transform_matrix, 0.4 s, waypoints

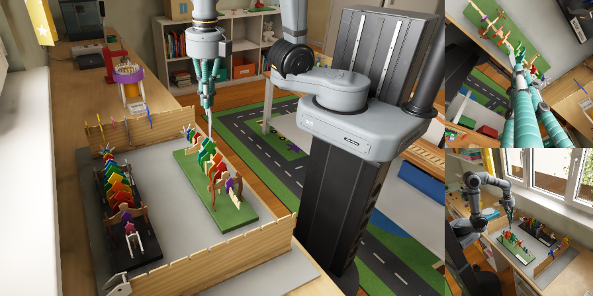R 360 -237 338, 1 -1 -100, 97 -24 1, 8. Base. Camera 832 391 710, -53 -63 -56, -76 65 0
matrix: 0.235 0.972 0.012 0.360 0.972 -0.235 -0.008 -0.237 -0.005 0.013 -1.000 0.338; gripper: 0.008
base: 0.000 0.000 0.000

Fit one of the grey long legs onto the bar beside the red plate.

matrix: 0.240 0.971 0.016 0.291 0.971 -0.240 -0.002 -0.306 0.002 0.016 -1.000 0.323; gripper: 0.000
